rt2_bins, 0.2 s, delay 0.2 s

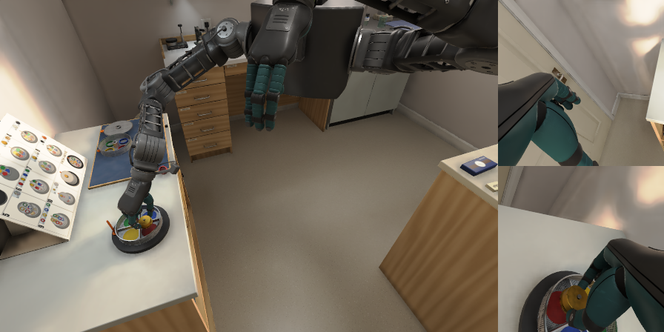R 609 -278 932, 0 -9 -100, 100 -4 1, 18, tips 15 23 124, 15 68 125, 6 45 63, -10 42 56. L 520 81 1339, 0 0 -100, -100 0 0, 96, tips 15 12 123, 21 -106 124, 4 -106 125, -13 -107 122. Base. Camera 872 220 1537, -66 -34 -67, -42 91 -4

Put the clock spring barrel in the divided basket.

0 127 129 121 128 128 128 249 128 128 128 128 128 128 128 128 128 128 128 128 128 128 128 128 128 128 0 128 128 128 128 128 128 128 128 128 128 128 128 128 128 128
